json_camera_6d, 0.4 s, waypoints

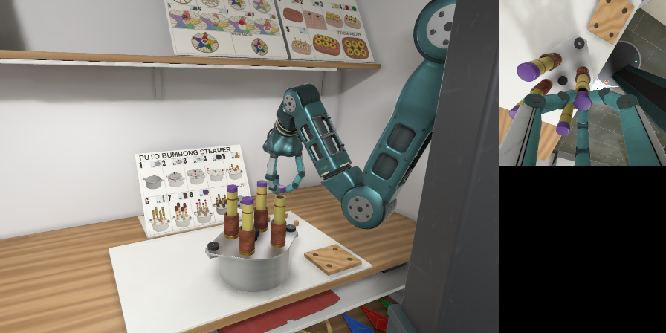R 80 55 876, -3 96 28, 40 27 -87, 22, tips 0 -20 150, 16 10 150, -16 9 150. Base. Camera 573, 2 -96 -28
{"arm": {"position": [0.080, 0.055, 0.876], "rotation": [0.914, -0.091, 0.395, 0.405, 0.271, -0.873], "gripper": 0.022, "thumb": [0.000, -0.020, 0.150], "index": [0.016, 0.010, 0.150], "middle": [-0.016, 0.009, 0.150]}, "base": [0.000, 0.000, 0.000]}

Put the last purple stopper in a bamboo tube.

{"arm": {"position": [0.080, 0.068, 0.881], "rotation": [0.914, -0.091, 0.395, 0.404, 0.272, -0.873], "gripper": 0.007, "thumb": [0.000, 0.001, 0.139], "index": [-0.010, -0.007, 0.131], "middle": [0.009, -0.006, 0.132]}, "base": [0.000, 0.000, 0.000]}
